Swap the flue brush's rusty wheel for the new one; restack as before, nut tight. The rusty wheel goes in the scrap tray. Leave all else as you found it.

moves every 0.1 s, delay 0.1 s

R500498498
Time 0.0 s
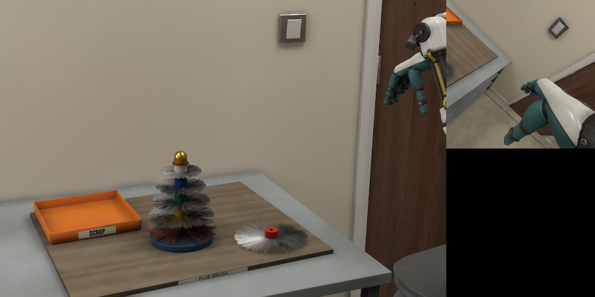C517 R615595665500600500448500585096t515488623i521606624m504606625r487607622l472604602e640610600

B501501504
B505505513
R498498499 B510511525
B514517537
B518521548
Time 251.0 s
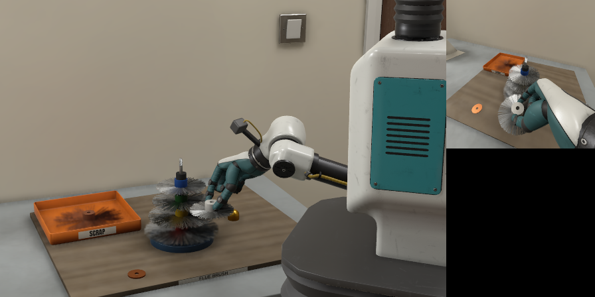C517 R499632603452585478458500591014t515525624i515564626m507544566r490542559l478541553e608617575

R480458528500495500500m500501498r500501498
R477464534500494500500
R475472537500494500500
R474478538500494500500
R476486534500495501500
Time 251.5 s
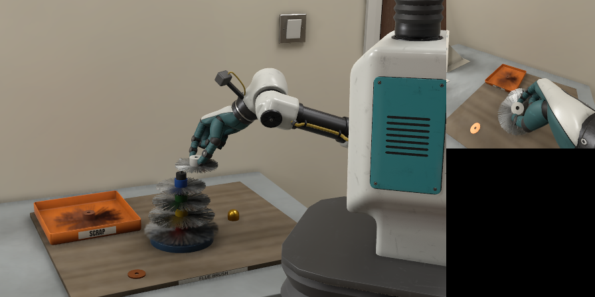C517 R489612618455585473450501587014t515525624i516564625m507545563r490543556l478542551e600599598

R481493527501496501500
R488500517501497500500
R494507508
R498508503t501507498i500494498
R500505500t501504499i500497499m500499501r500499501l501499501
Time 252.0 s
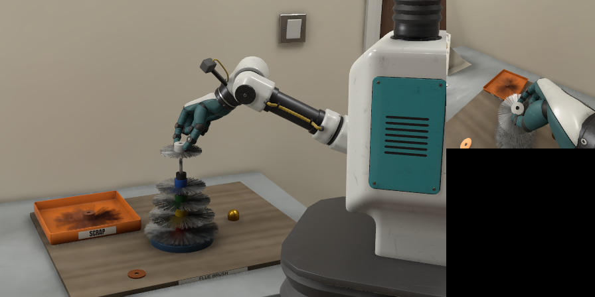C517 R481611630457585470444501583014t515525624i516564625m507545563r490543556l478542551e586602598

Rm500499503r500499502l501499502
Ri500496499m500499503r500499503
Rm500500503l500499502
hold
hold
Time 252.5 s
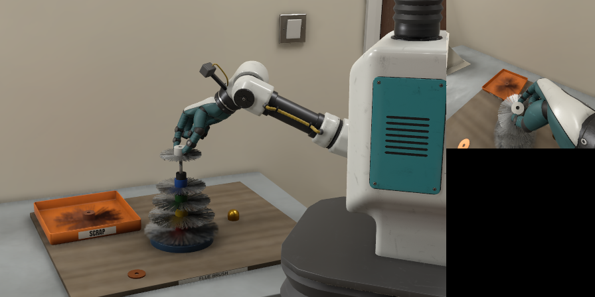C517 R481612631456585470444500583014t515525624i515565625m507544566r490542559l479541553e586603597

R501497498
hold
hold
hold
R500500498
R499501498
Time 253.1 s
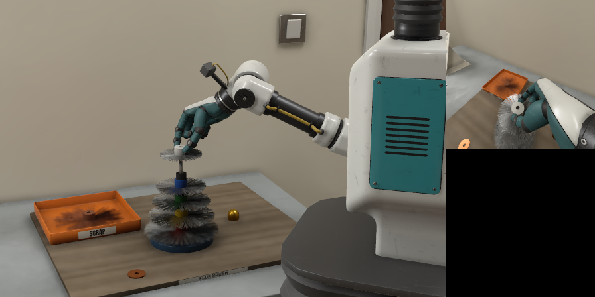C517 R481612630456585470444500583014t515525624i515565625m507544567r490542560l478540554e587603598

R499502498
R500502499
R501503499
R501503499
hold
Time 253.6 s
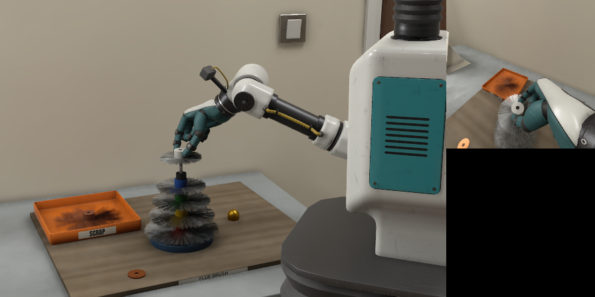C517 R481614630456585470444500583014t515525624i515565625m507544567r490542560l478540554e587604597

Rt499504499i501495499m500500501r500500501
hold
hold
R500508498
R500517498
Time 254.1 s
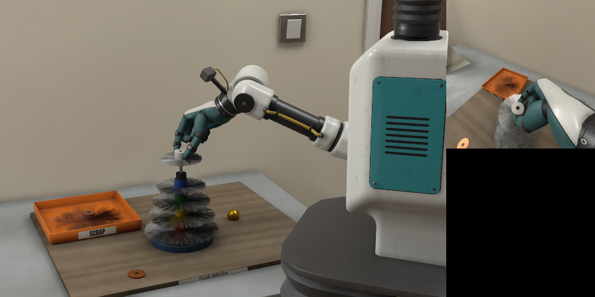C517 R481615630456585470444500583014t514525624i515565625m507544568r490542560l478540554e587604597

R500519499
R500513499
R500507499
hold
hold
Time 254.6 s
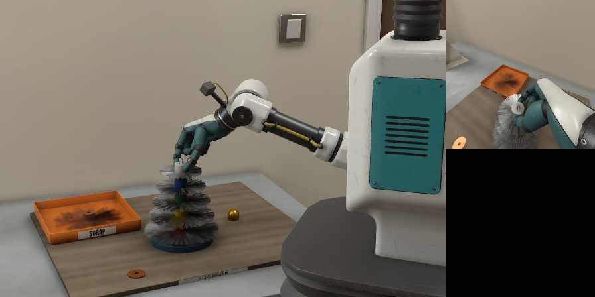C517 R481622630456585470444500583014t515525624i515565625m507544568r490542560l478540554e587608593

R500498499t500503499i500497499
Rt500501500i500499500
R500497499t500499500i500501500
R500495499t500497500i500503500
R500489498t500495500i500505500
R500482498t500492500i500510500m500500502r500500502l500500502
